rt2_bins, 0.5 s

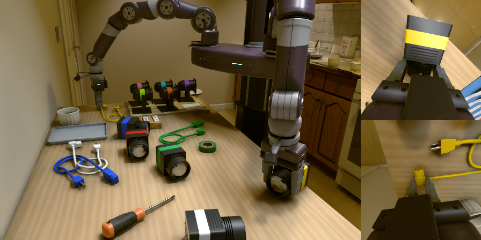R 397 -566 17, 1 0 -100, 29 96 0, 26. L 365 402 25, -17 -1 -98, -4 100 -1, 67. Base. Camera 978 703 434, -62 -70 -35, -75 66 0

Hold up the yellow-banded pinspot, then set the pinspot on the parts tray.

0 128 128 133 128 128 128 255 128 128 134 128 129 128 115 128 128 128
